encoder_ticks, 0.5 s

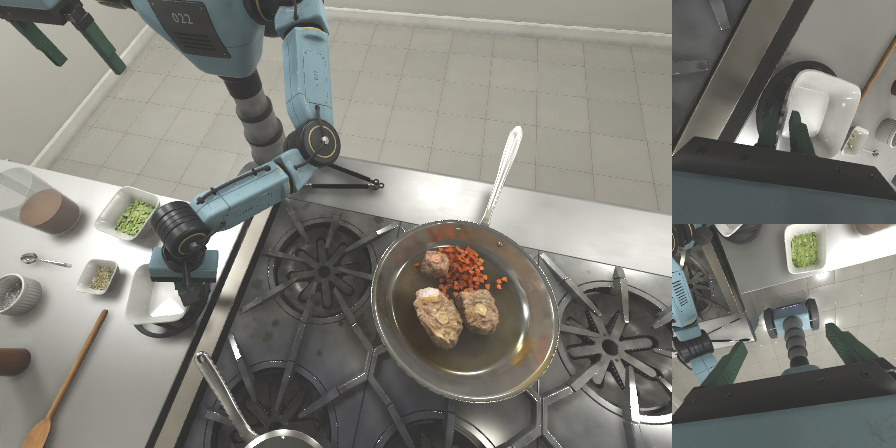R joints 133 11 -95 85 -48 97 -105, 356 3 369, 0 0 -100, 0 -100 0, 110. L joints 58 21 -43 71 53 -82 53, 625 149 51, 34 -28 -90, 31 -87 39, 16. Torso joints 316. Camera 675 539 666, -40 -19 -90, -27 96 -8
3561,2178,963,3020,1500,3149,848,110,2713,2287,1561,2858,2650,1113,2655,16,316

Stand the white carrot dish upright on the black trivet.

3561,2178,963,3020,1500,3149,848,110,2712,2287,1561,2858,2650,1114,2655,32,316
